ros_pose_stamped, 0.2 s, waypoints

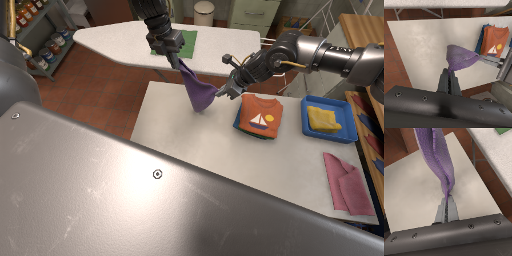R 543 71 985, 1 50 -86, 100 -2 0, 3. L 524 248 1089, 3 -24 -97, -10 -97 24, 3. Base. Camera 108 22 1529, 41 16 -90, 36 -93 0
right_pose: {position: {x: 0.5431, y: 0.0714, z: 0.9846}, orientation: {x: -0.690, y: -0.676, z: -0.187, w: 0.182}}
right_gripper: {position: 0.0032}
left_pose: {position: {x: 0.5238, y: 0.2481, z: 1.0890}, orientation: {x: 0.991, y: -0.049, z: 0.021, w: 0.121}}
left_gripper: {position: 0.0029}
base: {forward: 0.0000, left: 0.0000, turn_left: 0.000}

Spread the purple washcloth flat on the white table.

right_pose: {position: {x: 0.5525, y: 0.0624, z: 1.0085}, orientation: {x: -0.676, y: -0.704, z: -0.151, w: 0.153}}
right_gripper: {position: 0.0003}
left_pose: {position: {x: 0.5282, y: 0.2521, z: 1.0800}, orientation: {x: 0.987, y: -0.052, z: 0.011, w: 0.155}}
left_gripper: {position: 0.0000}
base: {forward: -0.0001, left: 0.0000, turn_left: 0.000}
